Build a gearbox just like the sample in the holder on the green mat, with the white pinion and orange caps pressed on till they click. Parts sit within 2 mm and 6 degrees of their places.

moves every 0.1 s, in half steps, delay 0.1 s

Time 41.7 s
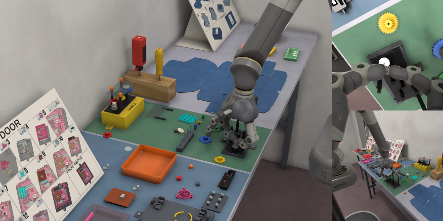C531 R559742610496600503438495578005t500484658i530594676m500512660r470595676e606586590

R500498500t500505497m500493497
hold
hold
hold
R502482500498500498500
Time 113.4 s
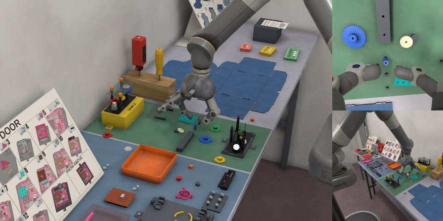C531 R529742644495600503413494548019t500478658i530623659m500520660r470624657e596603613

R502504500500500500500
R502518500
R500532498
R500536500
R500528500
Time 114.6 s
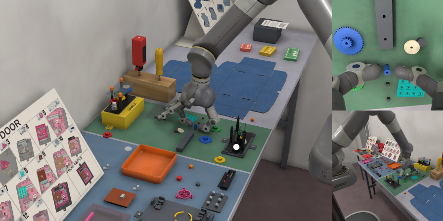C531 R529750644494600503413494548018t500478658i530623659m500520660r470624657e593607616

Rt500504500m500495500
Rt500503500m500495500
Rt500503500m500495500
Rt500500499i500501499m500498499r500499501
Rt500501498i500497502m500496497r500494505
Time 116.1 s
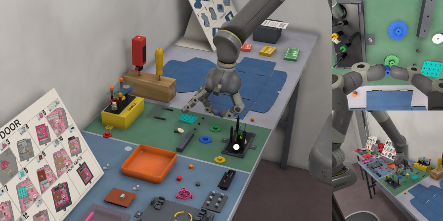C531 R550733636494600503408493539005t500485658i530610669m500513660r470604672e612590603

R581476469498488498500
R554496481i500498501
R527512490498496498500i500497502
R510512497
hold
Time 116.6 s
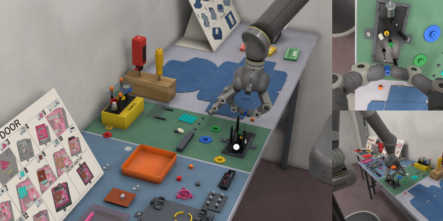C531 R568729629494600502405493530005t500485658i530607671m500513660r470600673e623583592

hold
hold
hold
R500514498500502502500e501506516
R498528496
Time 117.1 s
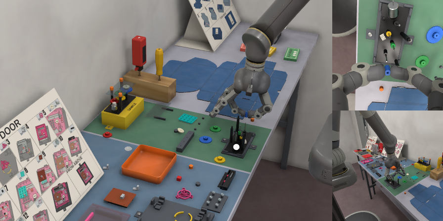C531 R569729629494600502405494530005t500485658i530605672m500513660r470600673e623583593

R500526500
R500516502
R500510502
R500508502
hold
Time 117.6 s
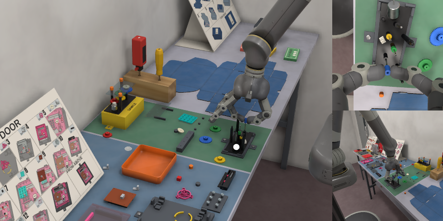C531 R569735629493600501405493531005t500485658i530605672m500513660r470600673e621585598

hold
R502502500
hold
R500508500
R500518500
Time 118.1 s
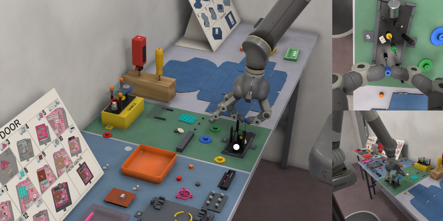C531 R569735629493600502405493531005t500485657i530605672m500513660r470600673e621585598

R500528500
R500528498
R500524500
R500518500
R500512502
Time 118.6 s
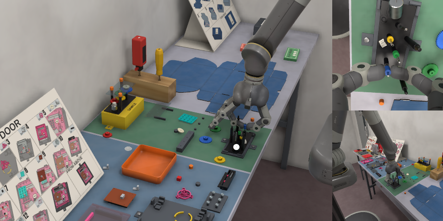C531 R569742629493600501405493531005t500485657i530605672m500513660r470600673e617589603

hold
R500502498
hold
hold
hold
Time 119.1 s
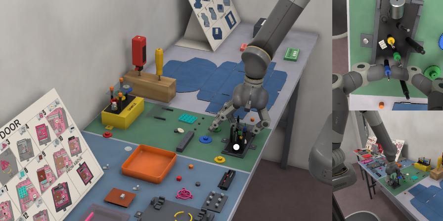C531 R569744629493600502405493531005t500485657i530605672m500513660r470600673e617589604

Rt500502499m500496498
Rt500501499m500498499
R500498500t500499500m500501500
Rt500498500m500502500
Rt500497500m500503500
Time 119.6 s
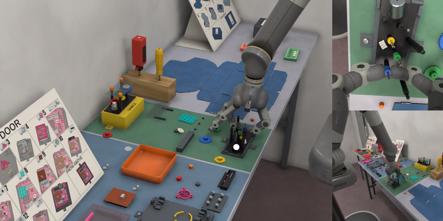C531 R569743629493600502405493531006t500484658i530605672m500514660r470600673e617589604

Rt500496500m500504500
Rm500503500
Ri500510494r500512493
Ri500512491m500501500r500516490
Ri500516488r500516490
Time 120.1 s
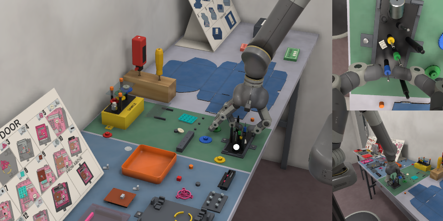C531 R569743629493600502405493531014t500480658i530606671m500518660r470602673e617589603

Ri500512491r500513490
Ri500509493r500510492
hold
hold
R500496500i500501499
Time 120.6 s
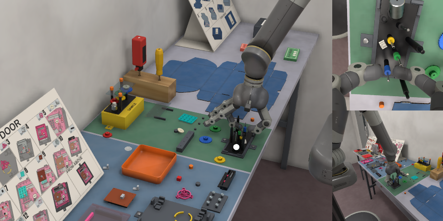C531 R569743629493600502405493531015t500480658i530624658m500518660r470623658e617589603

R500486500r500501499e504488502
R500476500e504474504
R502466500e500464502
R502458500i500502498e502458498
R500448500e507454493
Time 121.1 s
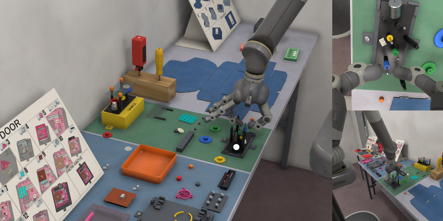C531 R569738629493600502405493531015t500480658i530623659m500518660r470624657e617584604

R500450500e507456493
R500460500e502460500
R500464500e498462504
R500462500e498460502
R500458500e500458500
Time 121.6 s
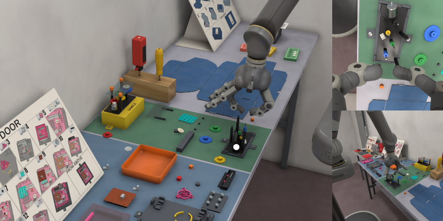C531 R569726629493600502405493531015t500480658i530623659m500518660r470624657e618572603

R500458500e500458500
R500458502e500458498
R498460500e500460500
R500460500e500460500
R500460500e500460500
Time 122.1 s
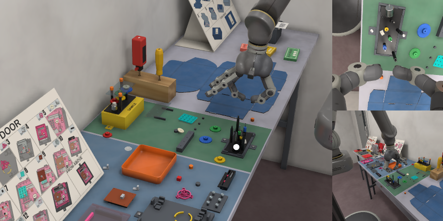C531 R569714629493600502405493531015t500480658i530623659m500518660r470624657e618561603

R500460500e500460500
R500462500e500460502
R500462500e500460502
R500460500e500460500
R500460500e500460500
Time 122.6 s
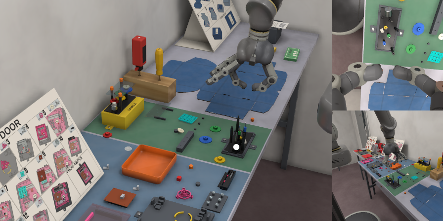C531 R569703629493600502405493531015t500480658i530623659m500518660r470624657e618550603

R500462500e500460502
R500468500e495464506
R500476500e493470507
R500488500e495482506
Re500494500
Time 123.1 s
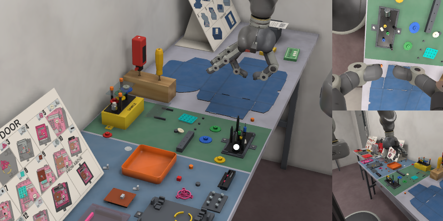C531 R569694629493600502405493531015t500480658i530623659m500518660r470624657e617540604

R500498500
hold
hold
hold
R502514498493512505500
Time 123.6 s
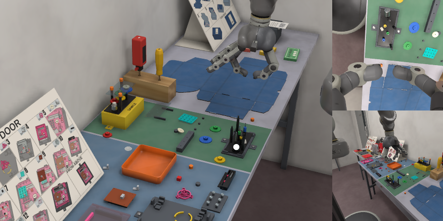C531 R569693629493600502405493531015t500480658i530623659m500518660r470624657e617539604

R505532494485526509500
R509552491479540514500
R509564489474550520500
R511570485476556526500
R513572485477558528500
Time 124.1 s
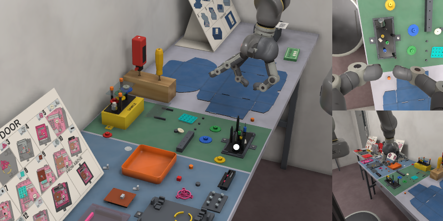C531 R570704627482598490419491557015t500480658i530623659m500518660r470625657e622547618

R513570485481556530500
R511568485485554533500e624616591
R512564483489552533500e620626575
R510562481491550533500e605632559
R510562483495550532500e588640546
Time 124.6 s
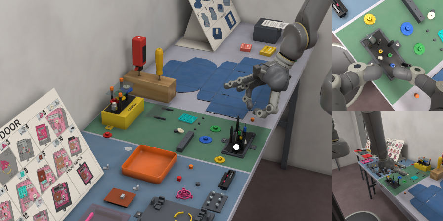C531 R572723623451587492462487591015t500480658i530623659m500518660r470625657e649575643

R508558481497548530500e569642534
R508554483501544530500e556642525
R507550485504540526500e549642512
R505542486502534520500e553630497
R503530490503524514500
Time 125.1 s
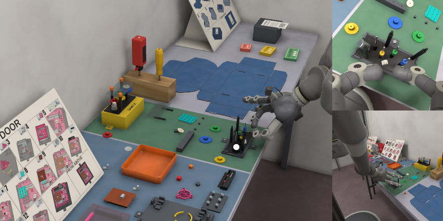C531 R574738619431570516507485599015t500480658i530623659m500518660r470625657e667612651

R503514494
hold
hold
hold
R486514505500500502500
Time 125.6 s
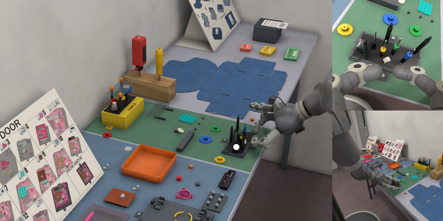C531 R575742618428566524518484597015t500480658i530623659m500518660r470625657e673625649

R473528510
R475528510
R484520505
R492510501
hold
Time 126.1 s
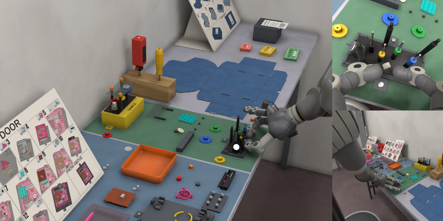C531 R570748620428565524518485597015t500480658i530623659m500518660r470625657e669631651

hold
hold
R500500500t500505500i500502498m500495500
R498502500
Rm500495500
Rt500503501m500495500
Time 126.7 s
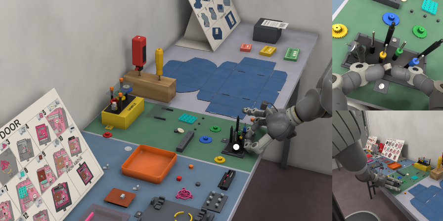C531 R569748620428565524518485597008t500483657i530622659m500515660r470625657e669632651

R502494500t500503501m500495500
R504486500m500495500
R506476499t500504500m500495500
R508470497t500505500
R508468497t500502500m500499500
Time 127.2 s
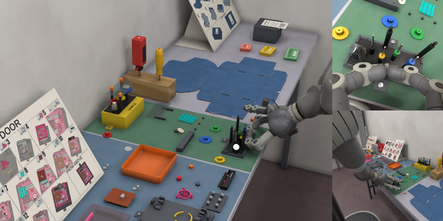C531 R570744620428565524518485597000t500487658i530622660m500508660r470625657e670629651

R506470497t500502499i500501499m500496498r500497502
R504482498t500502498i500499501r500494505
Ri500497502r500494505
Ri500497502m500496498r500495504
Ri500497502r500494504
